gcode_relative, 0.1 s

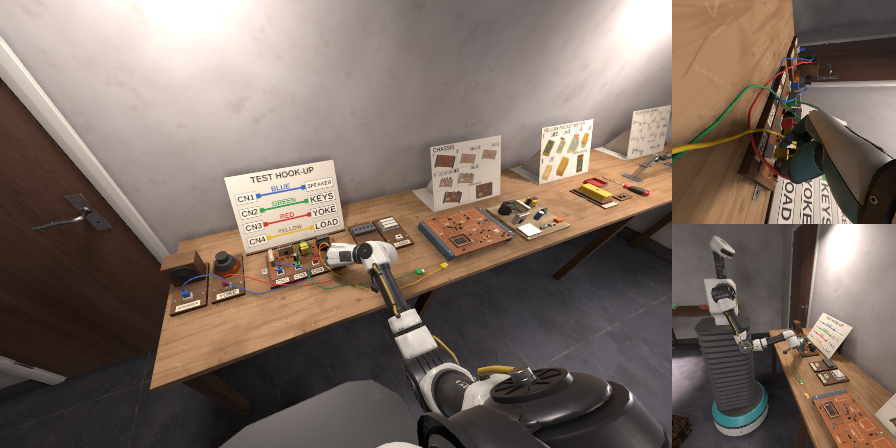R 566 -198 46, 73 0 -68, 10 99 11, 3, tips 10 35 123, 16 61 126, 7 45 63, -10 43 56, -22 41 51. Base. Head -20 42. Camera 73 -30 695, 69 -25 -68, -34 -94 0

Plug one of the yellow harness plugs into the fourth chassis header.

G91 G1 X-0.1 Y-0.1 Z1.6 A0.2 B0.1 C0.0 S0.0
